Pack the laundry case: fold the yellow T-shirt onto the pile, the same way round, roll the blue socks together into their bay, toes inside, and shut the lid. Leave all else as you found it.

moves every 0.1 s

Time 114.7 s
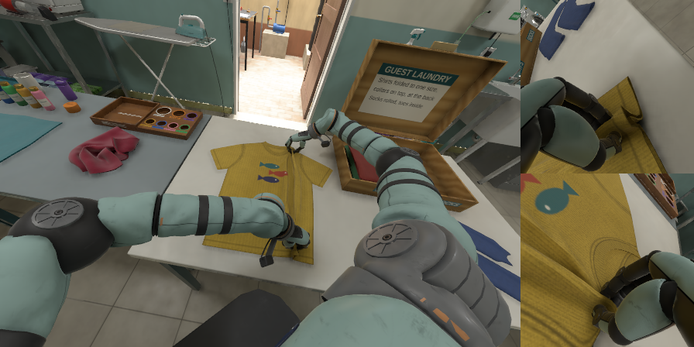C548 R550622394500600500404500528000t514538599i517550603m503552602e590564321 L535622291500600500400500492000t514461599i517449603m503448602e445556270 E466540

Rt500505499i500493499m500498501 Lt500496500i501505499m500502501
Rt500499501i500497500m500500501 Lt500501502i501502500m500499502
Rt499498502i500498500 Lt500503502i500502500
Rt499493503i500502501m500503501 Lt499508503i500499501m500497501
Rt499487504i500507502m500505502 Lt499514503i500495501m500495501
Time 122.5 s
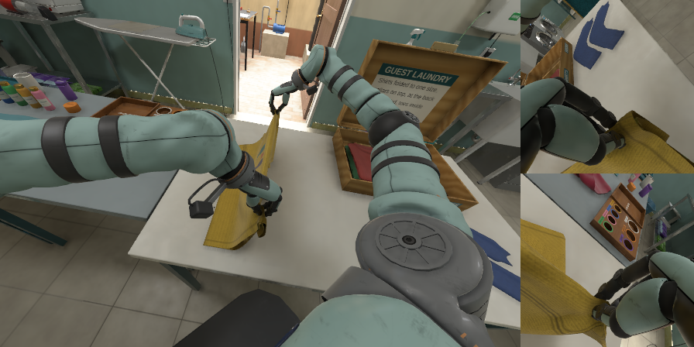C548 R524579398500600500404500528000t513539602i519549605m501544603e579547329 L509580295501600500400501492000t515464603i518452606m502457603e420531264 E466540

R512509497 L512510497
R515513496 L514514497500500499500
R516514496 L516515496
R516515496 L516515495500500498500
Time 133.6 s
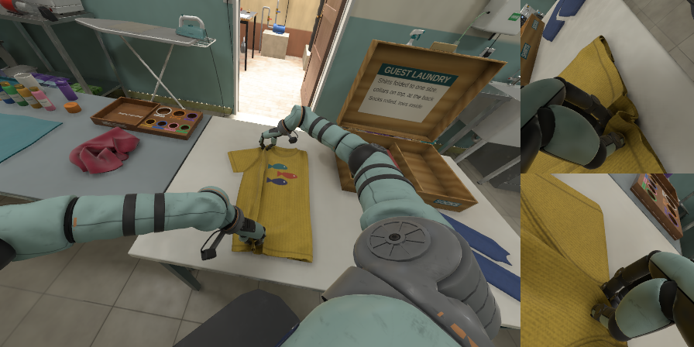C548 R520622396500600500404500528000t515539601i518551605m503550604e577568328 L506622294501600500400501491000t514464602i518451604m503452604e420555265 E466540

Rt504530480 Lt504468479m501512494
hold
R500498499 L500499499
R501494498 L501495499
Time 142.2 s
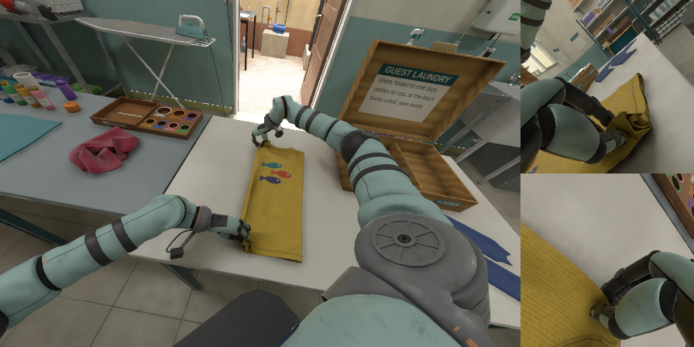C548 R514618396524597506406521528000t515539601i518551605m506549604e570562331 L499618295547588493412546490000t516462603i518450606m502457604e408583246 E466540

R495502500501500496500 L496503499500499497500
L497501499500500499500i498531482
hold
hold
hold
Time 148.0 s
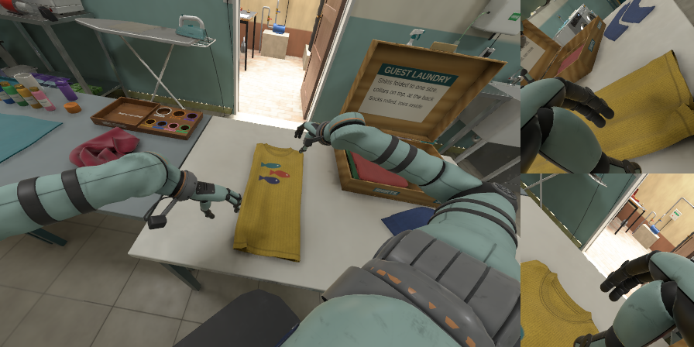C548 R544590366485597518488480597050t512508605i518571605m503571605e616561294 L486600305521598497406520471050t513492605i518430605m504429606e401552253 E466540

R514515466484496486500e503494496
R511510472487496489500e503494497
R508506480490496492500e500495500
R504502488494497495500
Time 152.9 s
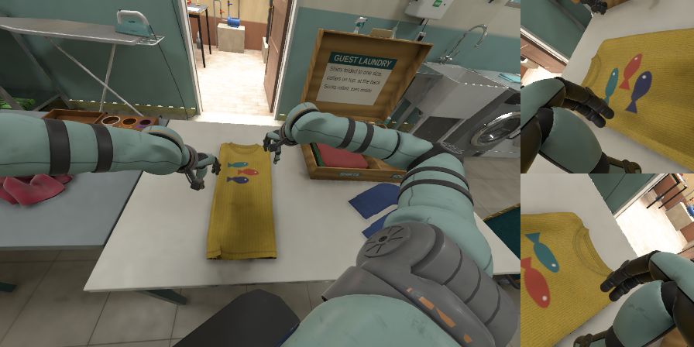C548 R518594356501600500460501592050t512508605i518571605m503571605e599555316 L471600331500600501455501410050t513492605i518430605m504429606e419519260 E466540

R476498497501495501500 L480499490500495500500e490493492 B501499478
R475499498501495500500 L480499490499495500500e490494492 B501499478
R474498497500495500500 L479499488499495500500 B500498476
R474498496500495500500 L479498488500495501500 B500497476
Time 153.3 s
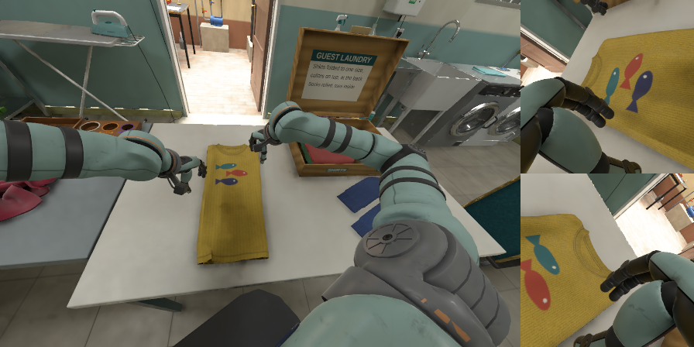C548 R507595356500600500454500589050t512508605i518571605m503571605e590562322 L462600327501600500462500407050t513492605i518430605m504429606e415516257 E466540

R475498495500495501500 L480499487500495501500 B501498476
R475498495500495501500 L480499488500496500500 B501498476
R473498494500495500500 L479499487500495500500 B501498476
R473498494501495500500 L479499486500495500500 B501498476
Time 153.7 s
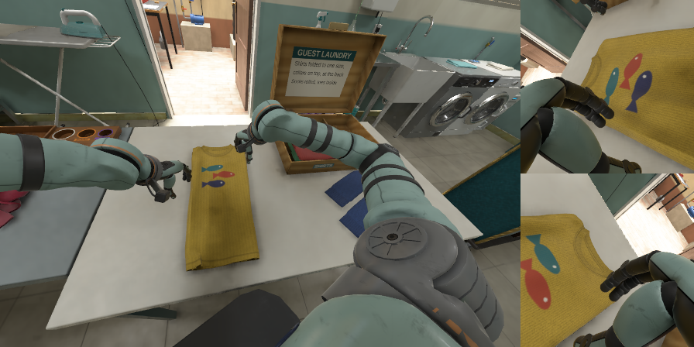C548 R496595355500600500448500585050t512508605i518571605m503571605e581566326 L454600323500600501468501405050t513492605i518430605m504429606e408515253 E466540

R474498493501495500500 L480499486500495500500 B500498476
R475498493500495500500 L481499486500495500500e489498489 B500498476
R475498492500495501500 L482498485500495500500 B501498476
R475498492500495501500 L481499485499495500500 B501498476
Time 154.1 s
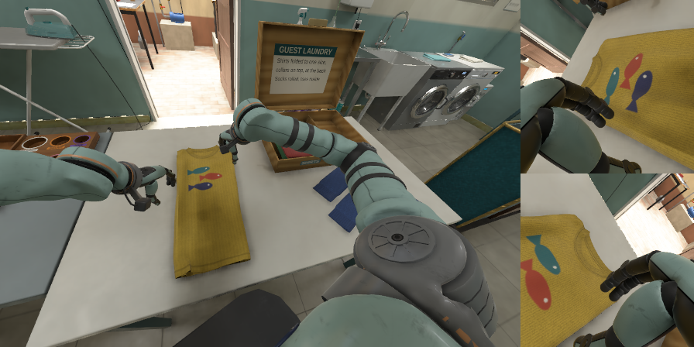C548 R483594352500600500440500580050t512508605i518571605m503571605e570569330 L444600317500600501477501403050t513492605i518430605m504429606e401514245 E466540

R475498492500495500500 L481499486499496500500 B500498476
R476498491500496500500 L482499485500496500500 B500498477
R477498491500496501500 L483498484500495500500 B501498477
R477498491501495501500 L483499485500495500500 B501498477
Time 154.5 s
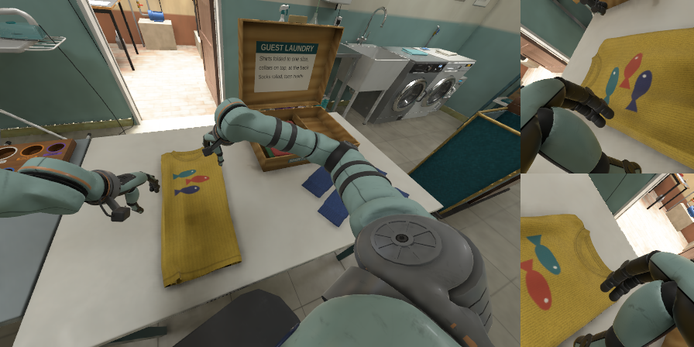C548 R473594349500600500435500576050t512508605i518571605m503571605e560571331 L436600311500600501484501401050t513492605i518430605m504429606e395514238 E466540

R478499491501495500500 L484499486500496500500 B501498478
R479499491500496500500 L485499486500496501500 B501498479
R479498491500496500500 L485499485499496500500 B500498480
R480498490500496501500 L486499485499496500500 B500498480
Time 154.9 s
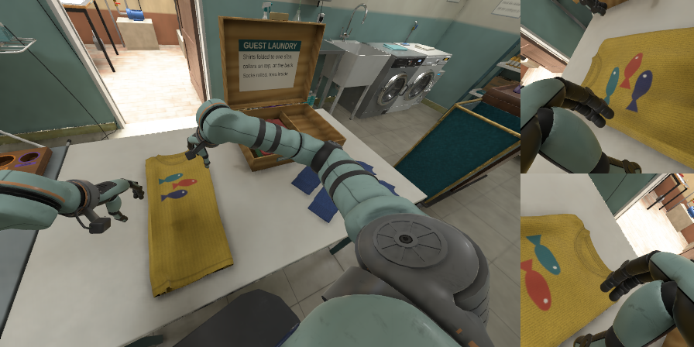C548 R463595345501600500430501571050t512508605i518571605m503571605e551572332 L429600305500600500490500400050t513492605i518430605m504429606e390514231 E466540

R482497489500496501500 L487498486500496500500 B501498480
R483498491500496500500 L488499487500496500500 B501498482
R483499492500496500500 L488499487500496500500e495498488 B500498483
R484499491500497501500 L489499487500497500500 B500499483
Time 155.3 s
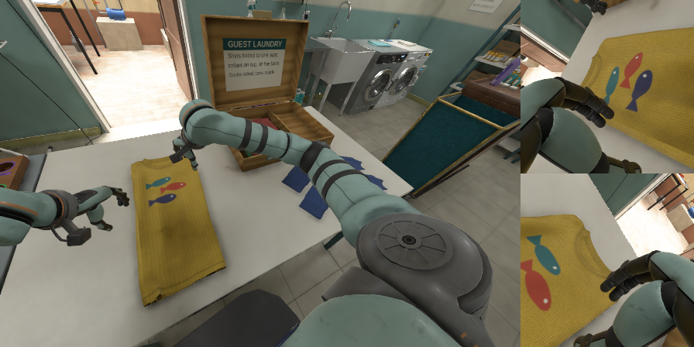C548 R456595342501600500426501567050t512508605i518571605m503571605e544572331 L424600300500600500496500400050t513492605i518430605m504429606e387514226 E466540

R486497490500497501500 L491498488500497501500 B500499484
R486498491500497500500 L491499488500497501500 B500499485
R488499493500497500500 L492499489500497500500 B501499486
R489498493 L493499490499497500500 B501499487
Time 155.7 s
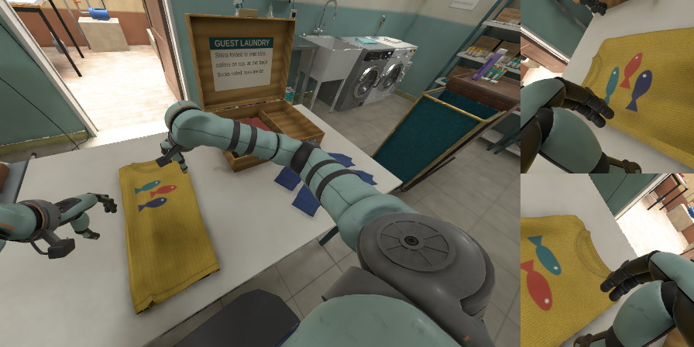C548 R448594339500600500423501563050t512508605i518571605m503571605e537572331 L419600295500600501501501400050t513492605i518430605m504429606e385515219 E466540

R490499494500498500500 L493499492499498500500 B500499489
R491499494501497500500 L494498492500498500500 B500499490
R492497493 L496498492 B500499491
R494498494500499501500 L496499493500499500500 B500499492
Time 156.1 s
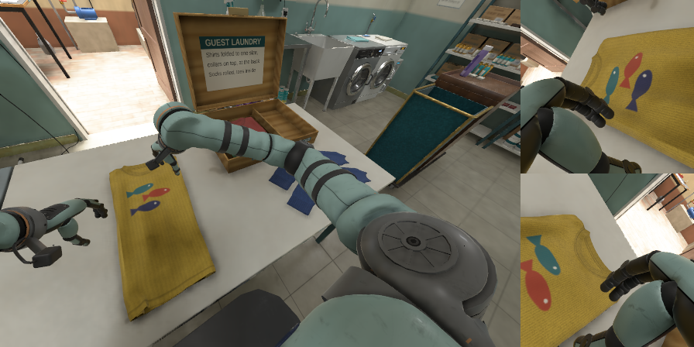C548 R444594336501600500421500561050t512508605i518571605m503571605e533572330 L416600291500600500504500400050t513492605i518430605m504429606e384515215 E466540

R495499496500499501500 L497499494500498500500 B500499493
R496498497500499500500 L498499496 B500500494
R497498497500499500500 L498498497 B500500496
R498499497500499500500 L499498497 B501500497
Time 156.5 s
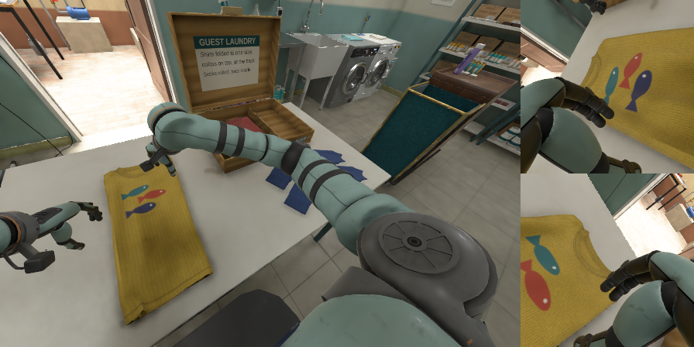C548 R441594335500600500420500560050t512508605i518571605m503571605e531572330 L414600289500600500506500400050t513492605i518430605m504429606e383515213 E466540

R499498498 L500499497
hold
R501499499 L501498499500499500500
hold
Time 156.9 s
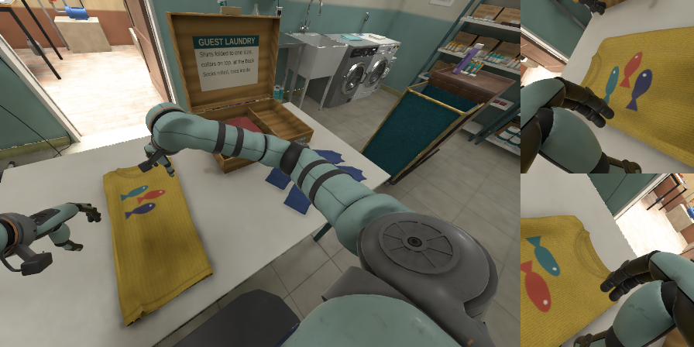C548 R441595334500600500420500559050t512508605i518571605m503571605e531572329 L414600289500600500507500400050t513492605i518430605m504429606e383515212 E466540

hold
hold
hold
E510499
E535496
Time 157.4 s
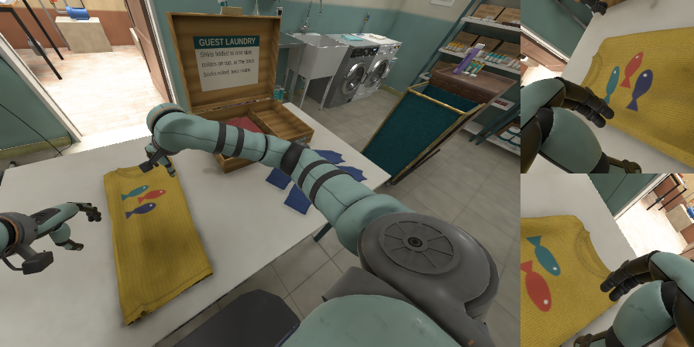C548 R441595334500600500420500560050t512508605i518571605m503571605e531572329 L414600289500600500507500400050t513492605i518430605m504429606e383515213 E466540

E565493
E586490
E586490
E564493
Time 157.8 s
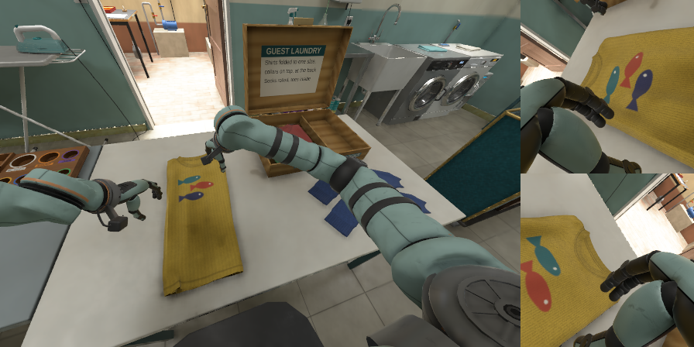C548 R478595347500600500443500582050t512508605i518571605m503571605e561572314 L438600312500600500475500403050t513492605i518430605m504429606e384515250 E484538

hold
hold
hold
hold
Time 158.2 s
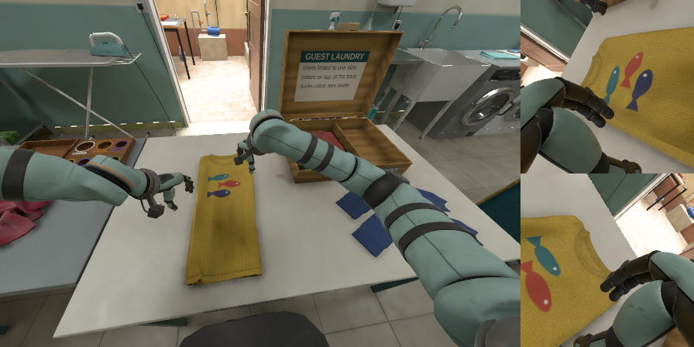C548 R492595348500600500453500588050t512508605i518571605m503571605e571572305 L448600319500600500463500407050t513492605i518430605m504429606e387515263 E491537

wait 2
R500499498 L501499499i500499500
R500503494500501500500t500495500i500505500m500505500 L503502501500498500500t500505500i500495500m500495500
R501508488500502500500 L505505504500496500500
R501513483500503500500 L507508508500495500500
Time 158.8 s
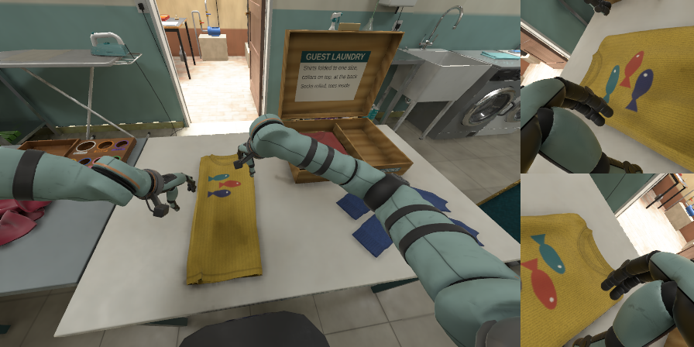C548 R492597346500600500454500589057t512505605i518574605m503574605e572574305 L449601320500600500466500406057t513495605i518426605m504426606e389516265 E491537

R501516480500503500500 L509510509500493500500
R501518479500504500500 L510512510501492500500
R500519479500505500500 L510513510501491500500
R500518481500504500500 L508513508500491500500
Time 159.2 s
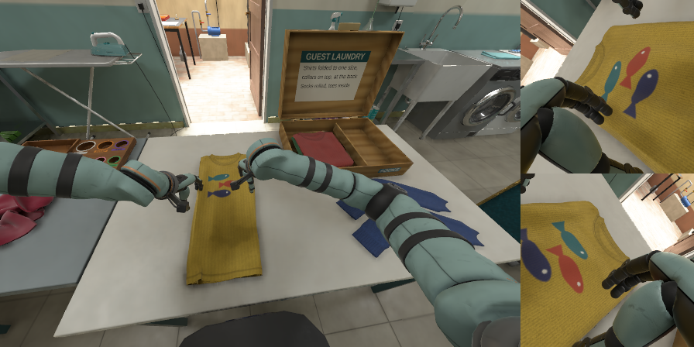C548 R492604338500600500459500591060t512503605i518575605m503576605e573580302 L453607324500600500476500403060t513497605i518425605m504424606e393521273 E491537

R500517484500504500500 L506512506500491500500
R500515489500504500500 L504511503500491500500
R501514493500504500500 L503511502501492500500
R501513496 L502511500
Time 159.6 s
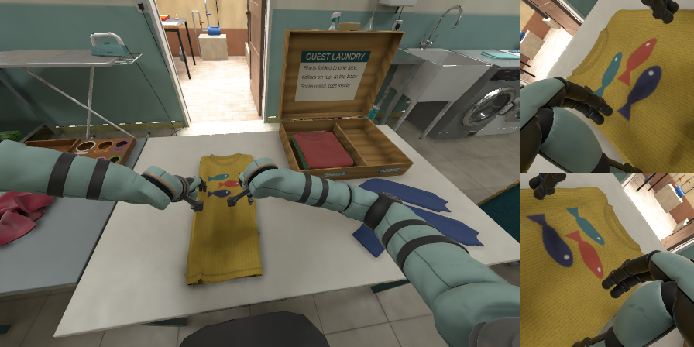C548 R492613332500600501466499594060t512503605i518575605m503576605e573585299 L455613327500600500491500400060t513497605i518425605m504424606e397526278 E491537

R500513498 L501511499500499500500
R500511499 L500510499
R500510499 L500509499
R500509499 L500508499e504506504
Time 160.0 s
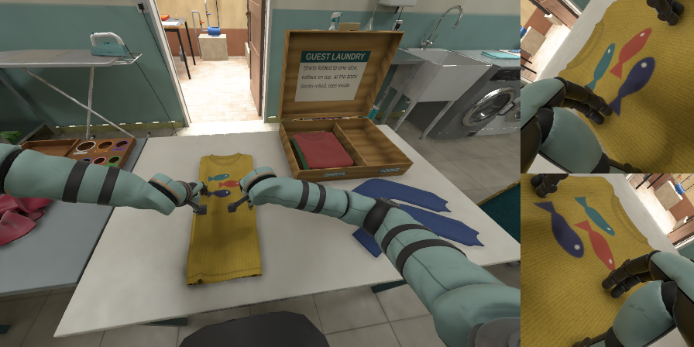C548 R492618332500600500466500594060t512503605i518575605m503576605e573588297 L455618327500600500492500400060t513497605i518425605m504424606e398531279 E491537

R500507499 L500508499
R501505499 L501505499
R501503499 L500503499
L500501499
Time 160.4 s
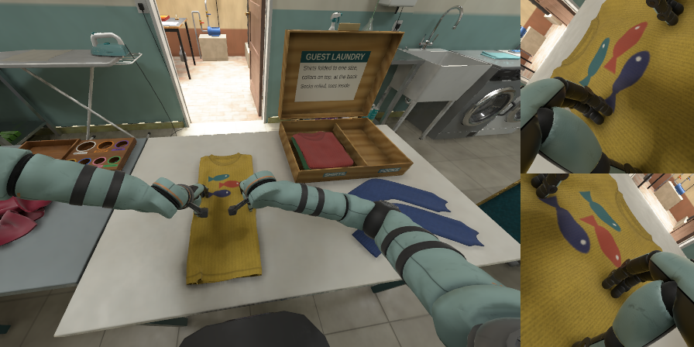C547 R492622332500600501466499594060t513503605i518576605m503576605e573589297 L455622327500600500492500400060t513497605i518425605m504424605e398532280 E491537

hold
Ri499500500
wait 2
Ri500500501
hold
Li500499501
hold
Lt500501499
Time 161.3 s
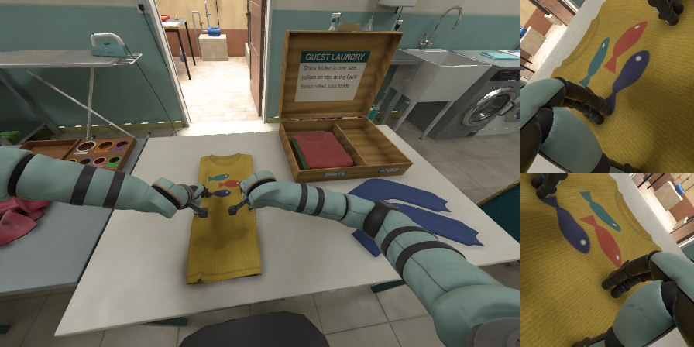C547 R492622332500600501466499594060t513503605i518576606m503576605e573589297 L455622328500600500492500400060t513497605i518424606m504424605e398532281 E491537

hold
Ri500500499 Lt500494500i500501500m500502500
Rt500503500i500498499m500497500 Lt501480499i499511499m500507499
R501502500i500497500 L500501499t502465494i499522497m500513498
Rt500505500i500495500m500495500 Lt504457486i499529494m500518497
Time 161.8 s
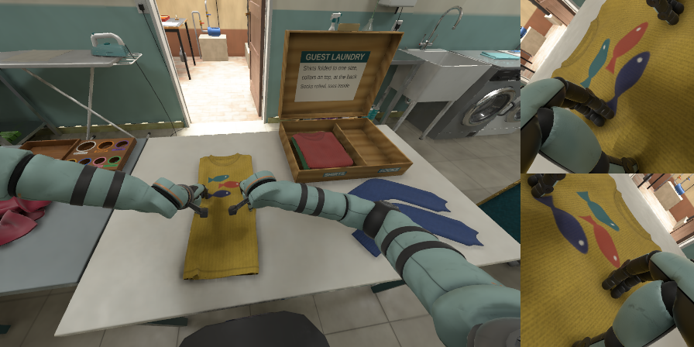C547 R492622333500600501466499594058t513504605i518574605m503575605e573589297 L455622328500600500492500400038t513482604i517433605m504430604e398533281 E491537

R500502499i500495500m500495500 Lt504466486i500526493m500518497
Rt500507500m500498500 Lt502485494i500515496m500514498
R501502499t502525497i499485499m500492499 Lt500497500i500509498m500508500
Rt504541489i499474495m500486498 Lt499502503i500505500m500504501
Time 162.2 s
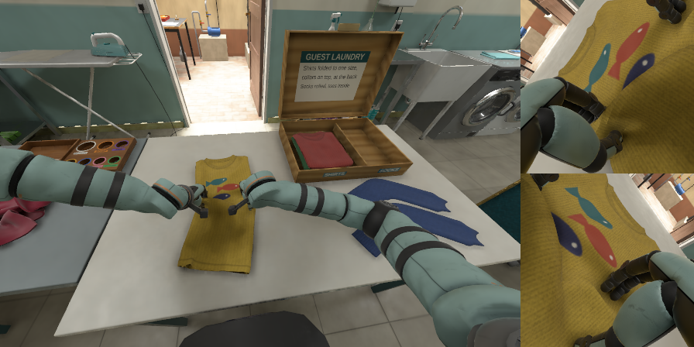C547 R492622333500600501466499594047t512510604i518569605m503571605e573589297 L455622328500600500492500400004t515462599i517446604m503445603e398533281 E491537

Rt504540487i499474494m500485497 Lt498505503i500502500
Rt502525490i500480494m500486498 Lt498506503i500501500m500501500
Rt500506499i500490498 Lt498512503i500495501m500496501
Rt499500501i500494499m500496501 L500500499t499518503i500489501m500490501
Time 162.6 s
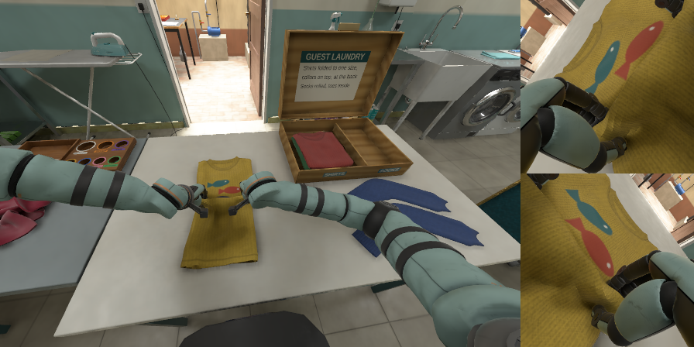C547 R492622332500600501466499594005t515537599i517553603m503555603e573589297 L455622327500600500492500400011t514469602i517446604m503445604e398533280 E491537

Rt499497502i500496500 Lt499519502i500487501m500488501
Rt498496502i500497500m500498501 Lt499517501i500488501m500489501
Rt498495503i500498501 Lt500514500i500491500m500492500
Rt499495502i500499501m500499501 Lt500511500i500493500m500494500
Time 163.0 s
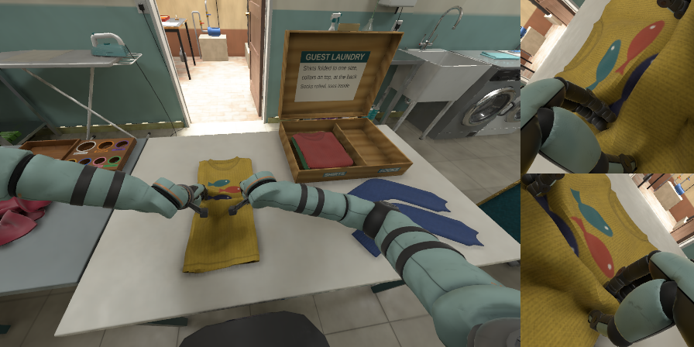C547 R492622333500600501466499594008t514532602i517552604m503554604e573589297 L455622328500600500492500400041t512487604i518434605m503433605e398533281 E491537

Rt499496502 Lt500508500
Rt499496501i500501500m500500501 Lt500498500i500499500m500499500
Rt499492502i500506501m500504501 Lt501481498i500511499m500506500
Rt499487502i500510501m500508501 Lt503465492i500521496m500511498
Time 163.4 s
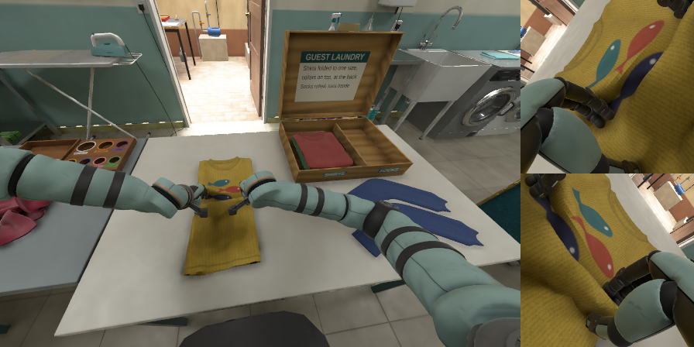C547 R492622333500600501466499594011t513529603i517552605m503554605e573589297 L455622328500600500492500400048t512491604i518431605m503430605e398533281 E491537

Rt499487501i500511501m500509501 Lt505455482i499529492m500516496
Rt500487500i501510500m501509500 Lt504467485i499523493m500514497
Rt500489500i501509500m501507500 Lt501486495i500512497
Rt500491500m501506500 Lt501493499i500508499m500504501
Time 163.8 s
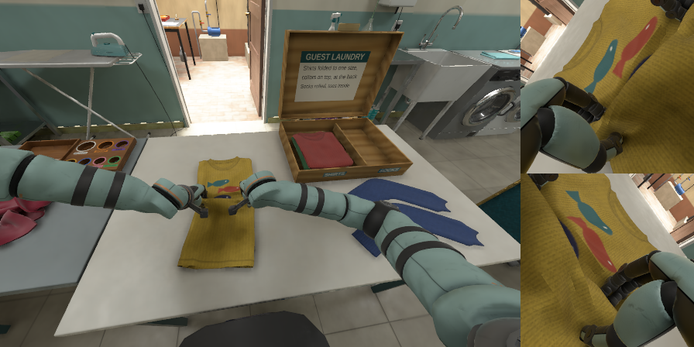C547 R492622333500600501466499594033t513517604i518562605m504563605e573589297 L455622328500600500492500400005t514463599i517448603m503444603e398533281 E491537

Rt500493500i500505500 Lt500498501i500505500m500502501
Rt500500501i500501500m500502500 Lt499500500i500504499m500501500
Rt501517498i499490499m500495500 Lt499506502i500499501m500499501
Rt503533491i499480496m500489498 Lt499514503i501494501m500496501
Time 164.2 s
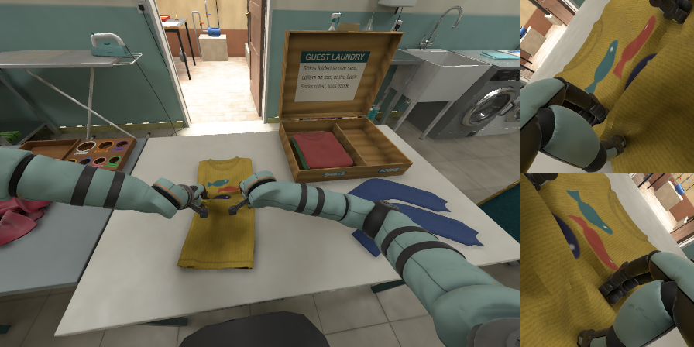C547 R492622333500600501466499594037t512515604i518564605m504565604e573589297 L455622328500600500492500400008t514467602i517448604m503444604e398533281 E491537

Rt505543481i499473491m500485496 Lt499515503i500492501m500495501
Rt504531484i499478492m500487496 Lt499515502i500491501m500495501
Rt502515493i499487496m500493499 Lt499513501i500492501m500496501
Rt501509497i500491498m500496500 Lt499511501i500494501
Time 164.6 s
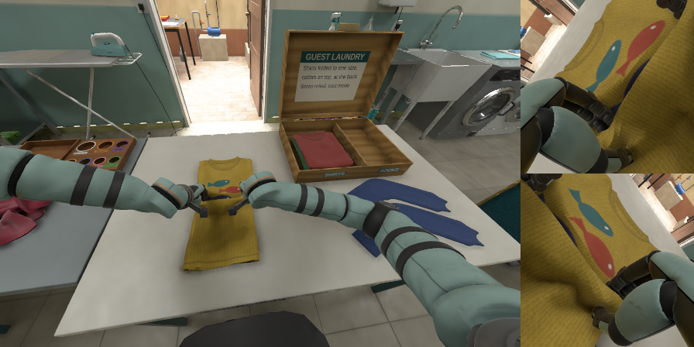C547 R492622332500600501466499594004t513537600i516552603m504555603e573589297 L455622328500600500492500400028t513480604i517441605m503439605e398532281 E491537

Rt501503500i501495500m500498501 Li501495501
Rt500501500i501496499 Lt500499500i500499500
Rt500495502i500499500m500500501 Lt502481497i500510498m500505499
Rt499489503i500504501m500502501 Lt504465489i499521494m500511497
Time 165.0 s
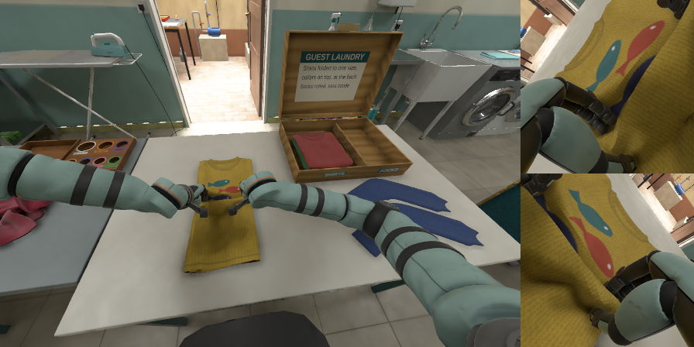C547 R492622333500600501466499594006t514534601i518552604m504554604e573589297 L455622328500600500492500400030t512482604i518440605m503439605e398532281 E491537

Rt499487503i500506501m500503501 Lt505458480i499527490m500515495
Rt499487503i500506502m499504502 Lt504470484m500512496
Rt499489502i500506502 Lt503481491i500514495m500507498
Rt500496501i500501501m500500501 Lt502487494i502510497m501504499
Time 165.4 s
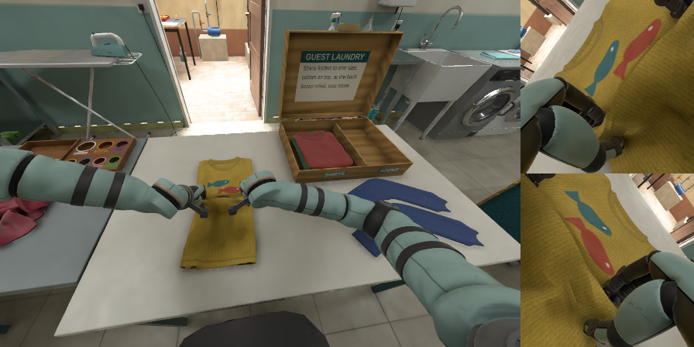C547 R492622332500600501466499594019t513524604i518556605m504556605e573589297 L455622328500600500492500400004t513465601i514449603m503448603e398533281 E491537

Rt500505499i500498499 Lt502489496i503509498m501504500
Rt501517495i500491497m500495498 Lt501493498i502507499m501503500
Rt502524491i500486495m500493497 Lt500496499i501505499m500502500
Rt503525490i499485495m500492497 Lt500494499i500506499m500503500
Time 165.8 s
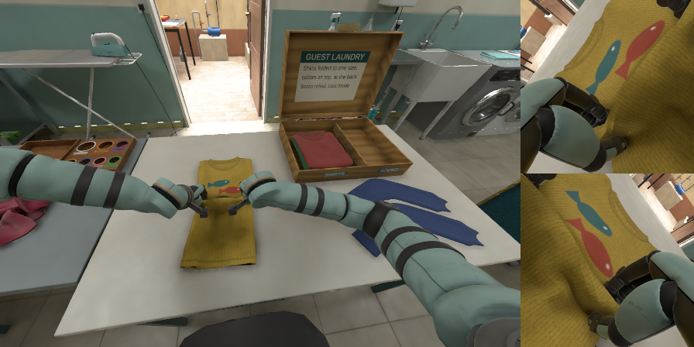C547 R492622333500600501466499594006t513533602i518551603m503553603e573589297 L455622328500600500492500400006t514467602i517449604m504448604e398533281 E491537

Rt505528483i499481491m500490496 Lt501487495i500510497m500506499
Rt505529482i499480490m500490496 Lt502482492i499513495m500507498
Rt505530481i499479490m501489496 Lt504471483i499522490m500512495
Ri499478490m501489496 Lt504467479i499524487m500513494
Rt505531480i499477489m501488495 Lt505467479
Rm500487495 Li499525487m501513494
Rt505532479i499477488
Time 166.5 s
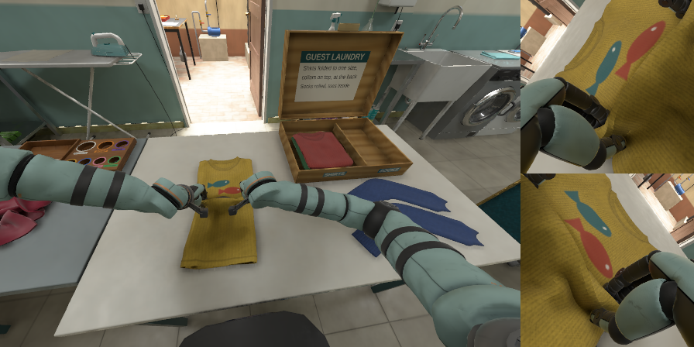C547 R492622332500600501466499594003t513535602i517550604m503551604e573589297 L455622328500600500492500400003t514466602i518450605m504450604e398533281 E491537

Lt505467478
Ri499476488m501487494 Lt504466478i498526486m500514493
hold
Rt506533479
R501498499 L501498499
R501495499m502487494 L500495499
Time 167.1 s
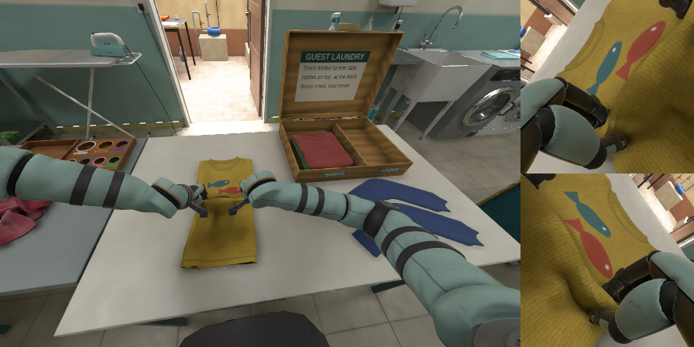C548 R492621332500600501466499594003t513535602i518550604m502550604e573589297 L455621327500600500492500400003t514466603i518450605m503450604e398532280 E491537

R500491499t506534478i498475487 L500491499
R500486499m502486494 L501487499i498527486
R501483499 L501484499
R501482499 L500482499
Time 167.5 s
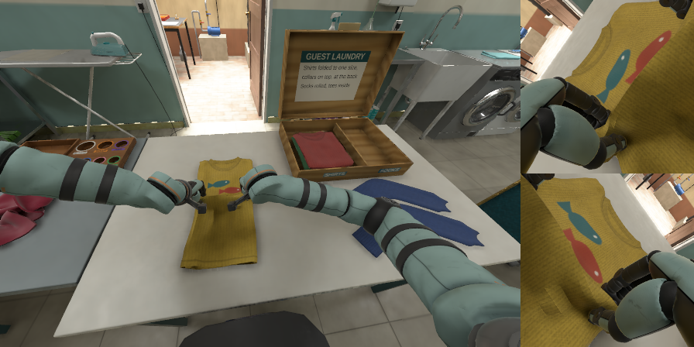C548 R492616332500600501466499594003t514534603i518549605m506550605e573587298 L455616327500600500492500400003t514466603i518450605m503451604e398529279 E491537

R500482499 L500482499t505465477
R500481499t505535477 L501482499
R500481499 L500481499
R500480499 L500480499i499527485e503485497
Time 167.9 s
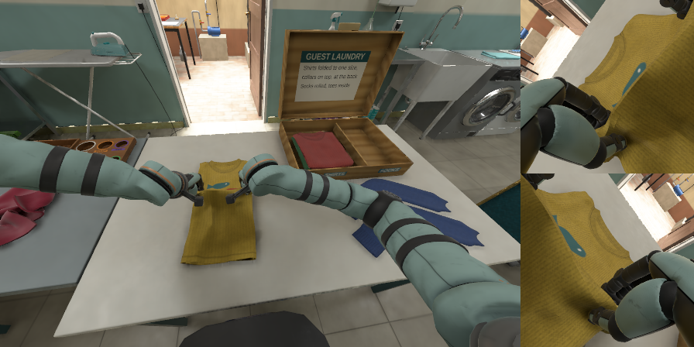C548 R492608332500600501466499594002t514535603i518549605m506550605e572583300 L455608327501600500492500400003t514466603i517450605m503451604e397523277 E491537

R501479499i498475486 L501480499501500501500
R501479499501500500500m498486493 L501479499
R501477499 L500478499501499500500
R500476498502500500500i498474486 L500477498502499500500
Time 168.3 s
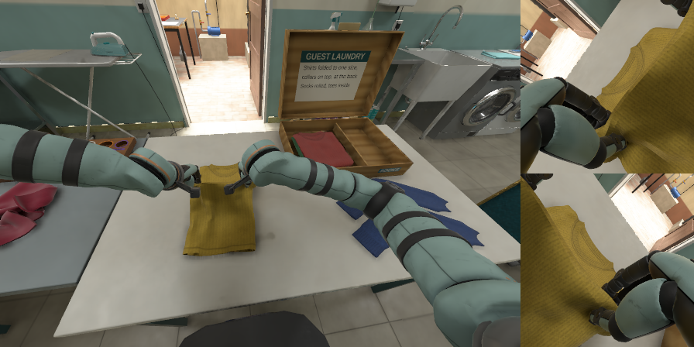C548 R492598332500600502466498594002t513535603i518549605m502550605e572579303 L455599327500600502493502400003t514466603i517450605m503451604e397517274 E491537

R500476498 L501475498502500501500
R501475499502500500500m503486493 L500475499502500501500
R501474499503500501500 L500475499502500500500
R500473499 L501473499502500500500
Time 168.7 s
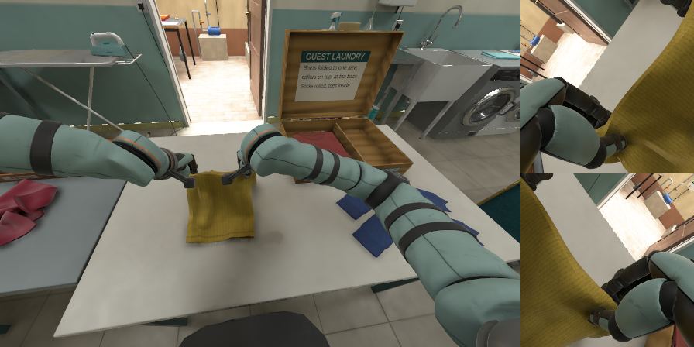C548 R492588332499600506466494594002t514535603i518549605m505550605e571572306 L455588327500600505492505400003t514466603i517450605m503451604e396511270 E491537

R500473499502501500500 L501473499502500501500m501514493
R500473498502500500500 L500473499502500501500e502485491
R501473498502500500500 L500473498502500500500
R501473499502500500500 L501473498502500500500
